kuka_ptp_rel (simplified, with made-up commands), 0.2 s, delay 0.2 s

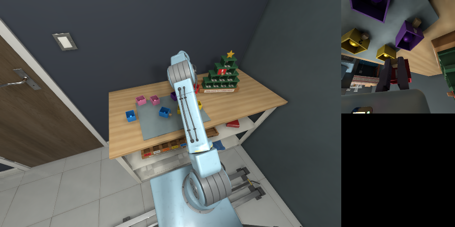R joints 0 52 -28 63 -24 95 80, 642 -184 122, -26 -22 -94, 77 -64 -6, 14. Torso joints 440. Base. Camera 15 159 626, 63 -21 -75, -32 -95 0

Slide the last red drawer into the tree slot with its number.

PTP_REL {A1 0.80, A2 -0.98, A3 0.67, A4 1.60, A5 -0.06, A6 -2.80, A7 -2.80}
GRIP(0.0)
